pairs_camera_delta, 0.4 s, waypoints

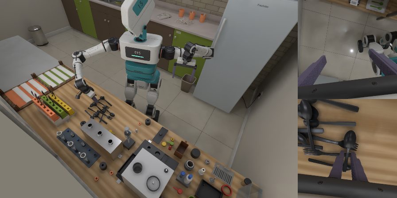R -460 15 1287, 12 49 86, -79 -48 38, 20. L 262 -169 1171, -4 66 75, -97 -20 13, 128. Base. Camera 1016, 4 -66 -75

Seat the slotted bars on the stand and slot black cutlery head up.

R: position x=-1 y=+4 z=+5 rotation rx=-0.3 ry=+0.4 rz=+0.0 grip=-20 | L: position x=+0 y=+0 z=+0 | base forward=+0 left=+0 turn_left=+0.0
